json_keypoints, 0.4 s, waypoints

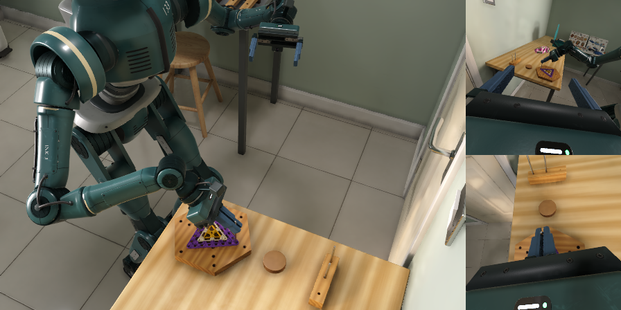R 517 -197 894, 66 23 -71, 34 -94 0, 3. L 355 212 1067, 41 -90 -13, -91 -41 -1, 110. Base. Camera 889 -725 1834, -40 55 -73, 81 58 0
{"right": {"points": [437.8, -224.8, 978.9, 513.3, -185.6, 893.5, 521.2, -207.7, 893.5]}, "left": {"points": [305.7, 320.6, 1082.1, 295.2, 185.5, 1065.6, 413.9, 238.6, 1067.5]}, "base": [0.0, 0.0, 0.000]}

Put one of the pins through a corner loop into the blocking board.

{"right": {"points": [437.4, -224.6, 971.1, 513.5, -186.8, 885.8, 520.4, -205.9, 885.8]}, "base": [-0.2, 0.2, 0.000]}
